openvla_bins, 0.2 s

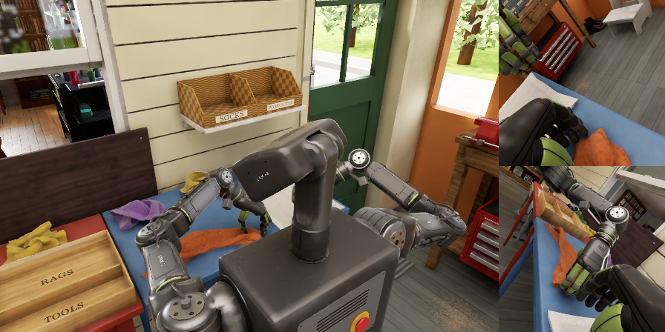R 186 132 1109, -33 86 39, -94 -25 -24, 48, tips 15 15 125, 21 78 126, 4 79 125, -12 79 121, -27 81 109. L 15 214 1127, 1 89 46, -99 6 -9, 42, tips 15 -19 124, 21 -75 125, 4 -75 126, -12 -76 122, -28 -78 109. Base. Camera 1536, -2 -89 -46

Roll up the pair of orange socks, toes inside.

128 128 128 128 128 128 127 128 128 128 128 128 128 128 128 128 128 128 128 128 128 128 128 130 129 128 128 128 110 128 128 128 128 128 128 128 128 128 128 128 128 128 128 128 128 128 128
